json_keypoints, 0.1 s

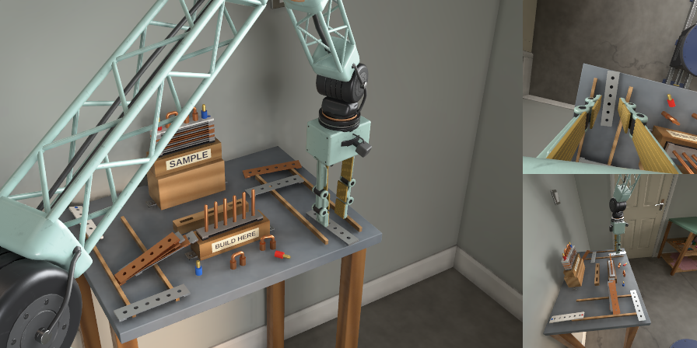R 484 -778 848, 2 1 -100, -11 99 1, 44. Base. Camera -597 18 1795, 74 -41 -53, -49 -87 -1
{"arm": {"points": [481.6, -778.7, 968.1, 486.9, -809.5, 847.8, 480.1, -745.7, 848.3]}, "base": [0.0, 0.0, 0.000]}

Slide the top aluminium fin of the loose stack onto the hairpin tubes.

{"arm": {"points": [483.0, -777.5, 965.5, 486.8, -809.5, 845.6, 480.0, -745.7, 845.5]}, "base": [-0.2, 0.0, 0.000]}
